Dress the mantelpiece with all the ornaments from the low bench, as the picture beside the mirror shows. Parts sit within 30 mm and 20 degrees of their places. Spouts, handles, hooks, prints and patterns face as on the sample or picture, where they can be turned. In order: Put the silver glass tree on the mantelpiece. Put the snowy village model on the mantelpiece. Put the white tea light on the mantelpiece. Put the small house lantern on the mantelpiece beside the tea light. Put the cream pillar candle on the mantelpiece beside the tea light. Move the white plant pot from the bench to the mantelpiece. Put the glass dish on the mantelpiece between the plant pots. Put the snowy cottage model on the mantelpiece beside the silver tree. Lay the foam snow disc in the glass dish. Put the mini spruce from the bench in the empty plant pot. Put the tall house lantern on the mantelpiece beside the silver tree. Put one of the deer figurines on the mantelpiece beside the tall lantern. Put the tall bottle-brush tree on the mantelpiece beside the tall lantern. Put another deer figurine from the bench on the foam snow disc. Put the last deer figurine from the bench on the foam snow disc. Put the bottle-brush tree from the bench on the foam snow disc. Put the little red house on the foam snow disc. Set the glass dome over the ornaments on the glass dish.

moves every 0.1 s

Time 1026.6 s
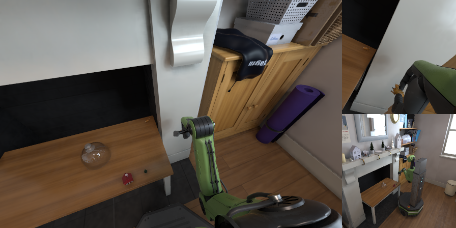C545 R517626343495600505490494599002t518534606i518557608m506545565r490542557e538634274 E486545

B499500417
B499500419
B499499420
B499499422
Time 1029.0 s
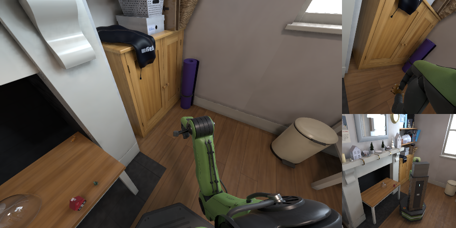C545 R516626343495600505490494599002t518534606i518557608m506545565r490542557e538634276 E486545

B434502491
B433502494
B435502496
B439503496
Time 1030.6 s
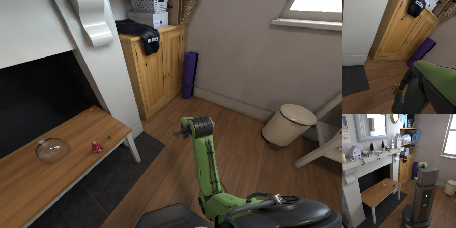C545 R516626343495600505490494599002t518534606i518557608m506545565r490542557e540634272 E486545

B500502544
B500502551
B500502556
R499500500 B499502561
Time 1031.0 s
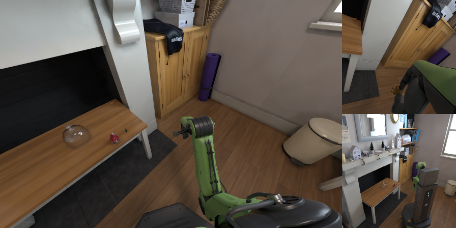C545 R516626343495600505490494599002t518534606i518557608m506545565r490542557e540634272 E486545

B499502566
B499502571
B500502575
B500502577
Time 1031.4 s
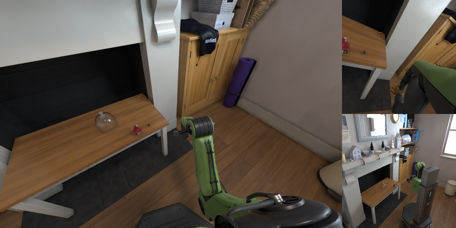C545 R516626343495600505490494599002t518534606i518557608m506545565r490542557e540634271 E486545

B499502579
B498502580
B498502583
B499503583
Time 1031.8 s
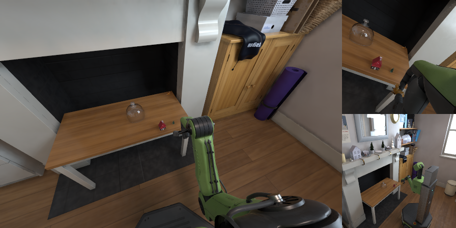C545 R516626343495600505490494599002t518534606i518557608m506545565r490542557e540634271 E486545

B499503582
B498503580
B498503579
B499503577
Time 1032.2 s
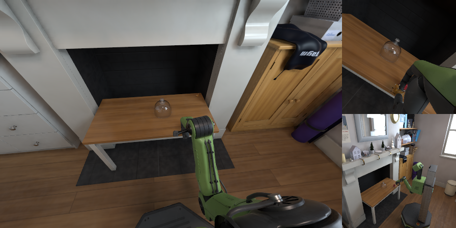C545 R516626343495600505490494599002t518534606i518557608m506545565r490542557e540634271 E486545

B499503573
B499503567
B499503563
B499503558
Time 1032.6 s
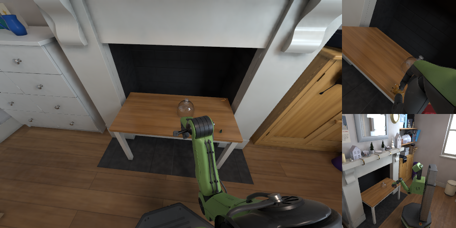C545 R516626343495600505490494599002t518534606i518557608m506545565r490542557e540634272 E486545

B499503553
B499503546
B500503540
B500503533
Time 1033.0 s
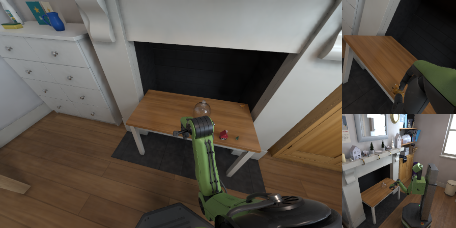C545 R516626343495600505490494599002t518534606i518557608m506545565r490542557e539634272 E486545

R500500500 B500503525
B500503517
R501499500 B500503510
hold
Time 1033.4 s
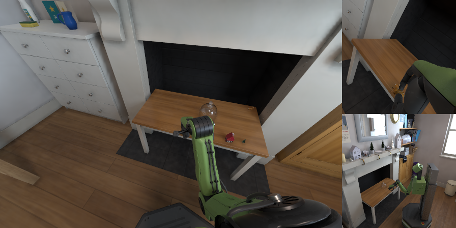C545 R516625343495600505490494599002t518534606i518557608m506545565r490542557e539634273 E486545

hold
hold
B500500500
R500499500
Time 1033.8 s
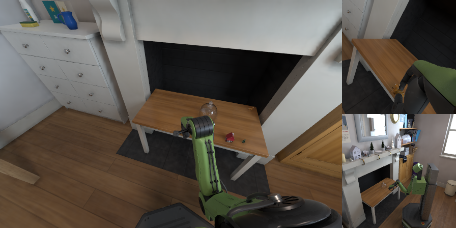C545 R516625343495600505490494599002t518534606i518557608m506545565r490542557e539634273 E486545

R500496500e500496500
R500492500e500492500
R500489500e500489499
R500487500e500486499
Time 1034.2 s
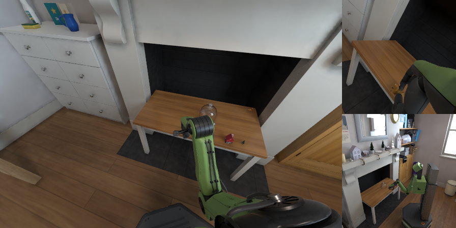C545 R516625343495600505490494599002t518534606i518557608m506545565r490542557e539635273 E486545

R500484500e500483499
R500481500e501481500
R500478500e500479502
R500475500e499478504
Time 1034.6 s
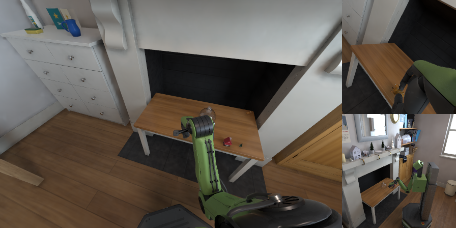C545 R516625343495600505490494599002t518534606i518557608m506545565r490542557e539635273 E486545

R500475500e499478504
R500477500e499479502
R500479500e500480500
R500481500e500480499
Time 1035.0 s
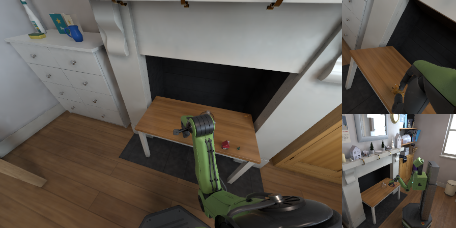C545 R516623343495600505490494599002t518534606i518557608m506545565r490542557e539634274 E486545

R500481500e500480499
R500480500e500480500
R500480500e500480499
R500480500e500480499
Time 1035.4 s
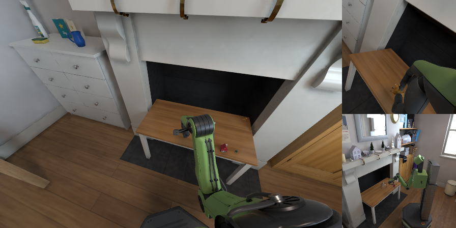C545 R516624343495600505490494599002t518534606i518557608m506545565r490542557e539634274 E486545

R500479500e500479500
R500479500e500479500
R500479500e500479500
R500480500e500479500
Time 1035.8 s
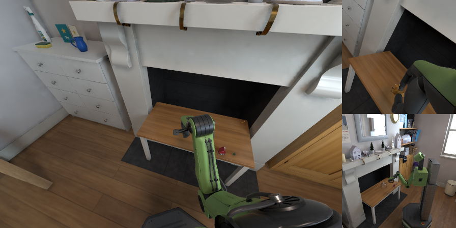C545 R516624343495600505490494599002t518534606i518557608m506545565r490542557e539634274 E486545

R500480500e500480499
R500479500e500479500
R500479500e500479500
R500480500e500480499
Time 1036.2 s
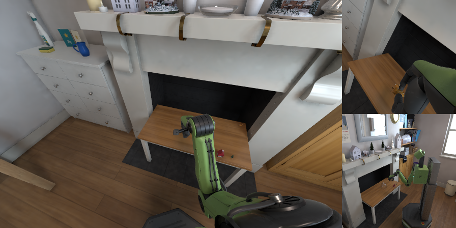C545 R516624344495600505490494599002t518534606i518557608m506545565r490542557e539634274 E486545

R500479500e500480500
R500479500e500479501
R500479500e500480500
R500481500e500480499
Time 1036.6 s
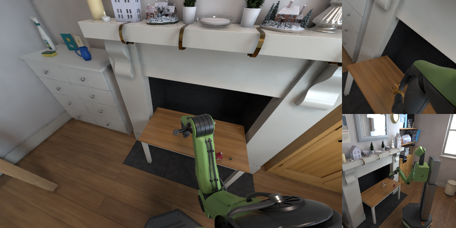C545 R516624343495600505490494599002t518534606i518557608m506545565r490542557e539634274 E486545

R500479500e500480500
R500480500e500480500
R500479500e500480500
R500480500e500480499
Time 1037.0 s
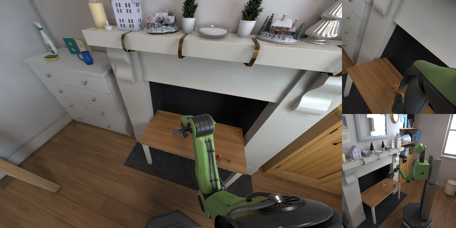C545 R516624343495600505490494599002t518534606i518557608m506545565r490542557e539634274 E486545

R500480500e500479499
R500480499e500480499
R500479500e500480500
R500478500e500479501
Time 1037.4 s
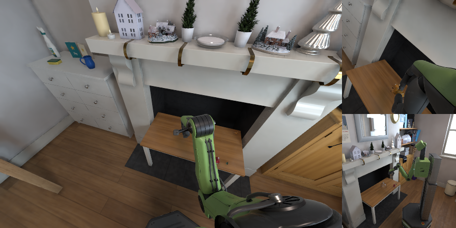C545 R516624343495600505490494599002t518534606i518557608m506545565r490542557e539634274 E486545

R500480500e500479500
R500480500e500480500
R500480500e500480500
R500479500e500480500
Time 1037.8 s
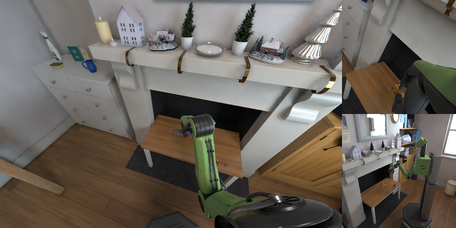C545 R516624343495600505490494599002t518534606i518557608m506545565r490542557e539634274 E486545

R500480500e500480500
R500481500e500480500
R500481500e500480499
R500482500e501480498
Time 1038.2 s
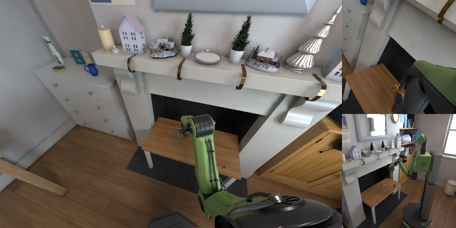C545 R516624343495600505490494599002t518534606i518557608m506545565r490542557e539635274 E486545

R500485500e501481495
R500488500e501485496
R500491500e500491499
R500495500e500495500
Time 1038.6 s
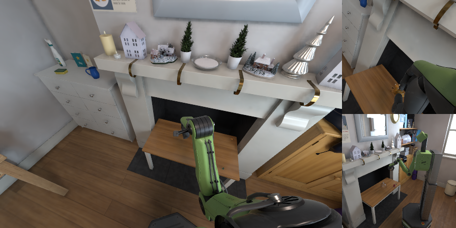C545 R516626344495600505490494599002t518534606i518557608m506545565r490542557e539634273 E486545

hold
hold
hold
R500497500
R500493500e500494501
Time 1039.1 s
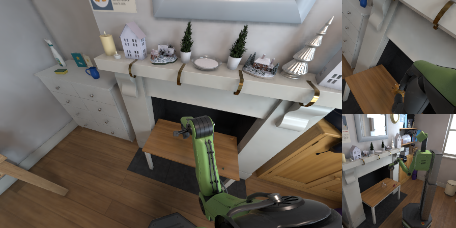C545 R516625343495600505490494599002t518534606i518557608m506545565r490542557e539634273 E486545

R500488500e500488500
R500483500e500482500
R500478499e500480501
R500474500e499478505
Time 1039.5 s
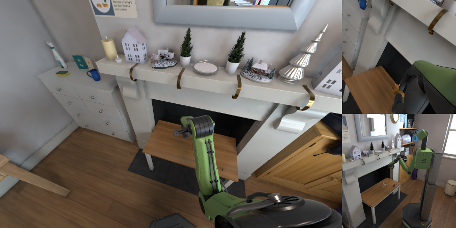C545 R516625343495600505490494599002t518534606i518557608m506545565r490542557e539634273 E486545

R500475500e499478505
R500478500e499479502
R500480500e500480500
R500481500e500480499
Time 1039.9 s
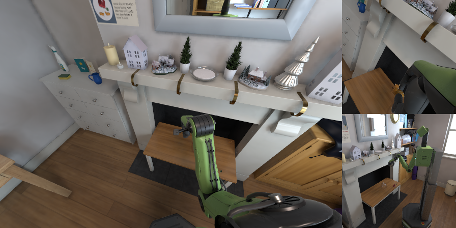C545 R516623343495600505490494599002t518534606i518557608m506545565r490542557e539633274 E486545

R500480500e500480499
R500480500e500480500
R500481500e500480499
R500480500e500480499
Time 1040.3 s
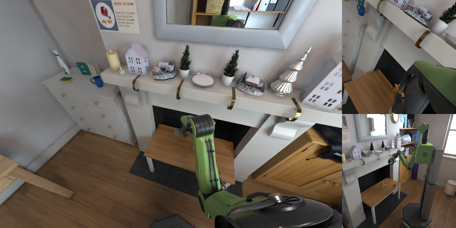C545 R516624343495600505490494599002t518534606i518557608m506545565r490542557e539633274 E486545

R500479500e500479500
R500478500e500479501
R500480500e500480500
R500481500e500480500
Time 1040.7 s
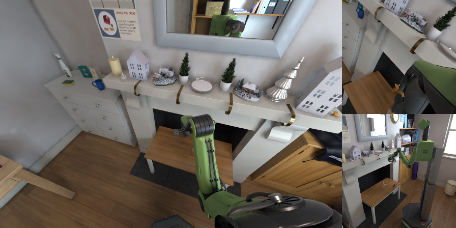C545 R516624343495600505490494599002t518534606i518557608m506545565r490542557e539633274 E486545

R500480500e500480500
R500479500e500480500
R500481500e500480499
R500485500e501482495
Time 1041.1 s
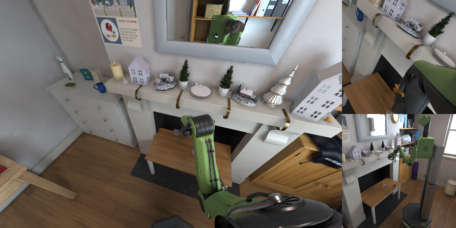C545 R516624343495600505490494599002t518534606i518557608m506545565r490542557e539633274 E486545

R500491500e501486495
R500496500
hold
hold
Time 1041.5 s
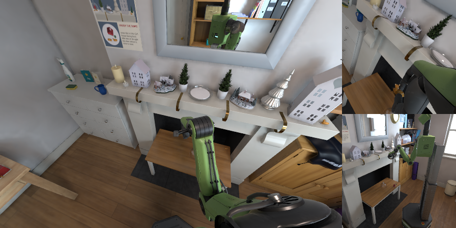C545 R516626344495600505490494599002t518534606i518557608m506545565r490542557e539634273 E486545

hold
hold
R504494509500503499500
R510488520499505499500
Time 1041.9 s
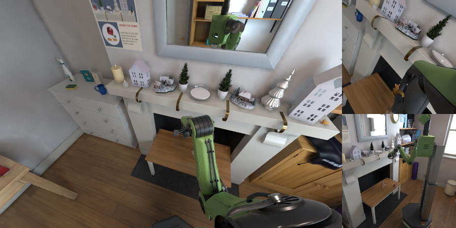C545 R517625345495600505491494599002t518534606i518557608m506545565r490542557e540633275 E486545

R515483530498508498500
R519479538498509498500
R521476541499510498500
R522475540499510498500
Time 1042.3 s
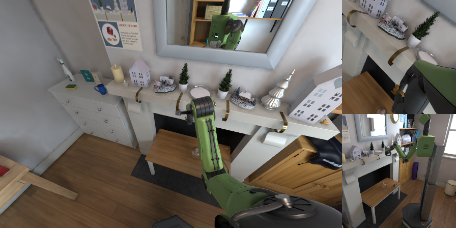C545 R524616360499600503505497600002t518534606i518557608m506545565r490542557e544624292 E486545

R523475539499510498500
R524475539499509499500
R524476539498509499500
R526477539497509500500
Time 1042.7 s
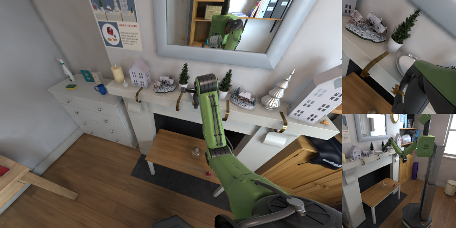C545 R535605377501600500519500598002t518534606i518557608m506545565r490542557e547611308 E486545

R527482538496510500500
R526488537496509501500
R524495532496507501500
R520502527497506501500
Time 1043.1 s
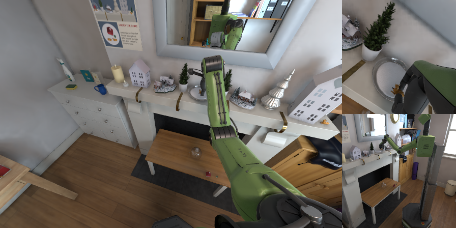C545 R545600393499600492532508595002t518534606i518557608m506545565r490542557e550596318 E486545

R514511518498504501500
R507516509499502500500
R502515502500501500500
R500512499
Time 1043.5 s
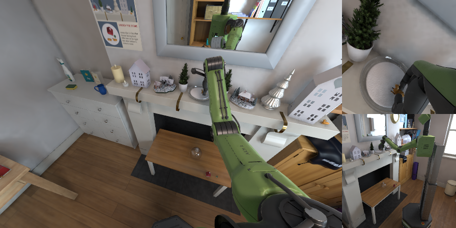C545 R549605398497599490536511593002t518534606i518557608m506545565r490542557e551594319 E486545

R500509499
R500507500
R500504500
R499502500
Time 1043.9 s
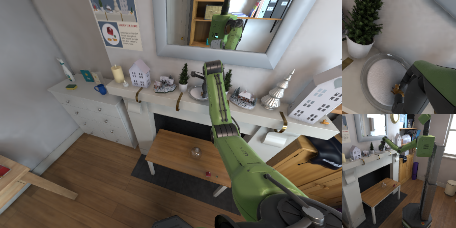C545 R550608398498599490536510593002t518534606i518557608m506545565r490542557e551596318 E486545

hold
hold
Rt500502500i501496498
Rt500501500i500499499
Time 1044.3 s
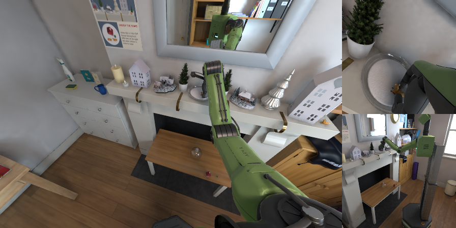C545 R549608398498599490536510593002t518533606i518557608m506545565r490542557e551596318 E486545

Rt500499500i500501500
Rt500498499i500502500
Rt500496501i500503500
Rt500495501i499504500
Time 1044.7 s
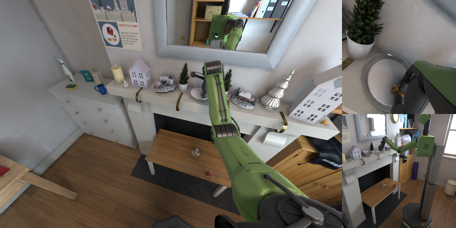C545 R549608398498599490536510593006t518531606i518560608m506545565r490542557e551596318 E486545

Rt500498500i499505500m500499504r500499504
Rm500499507r500499505
R500498500m500499507r500499505
R500492500i500501500m500500505r500499505
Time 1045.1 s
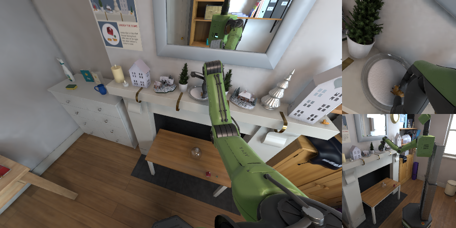C545 R549608398498599490536510593010t518529607i518565608m507543571r490541562e551596318 E486545

R500485501
R500478502m500500502
R501473500
R503477491503499498500
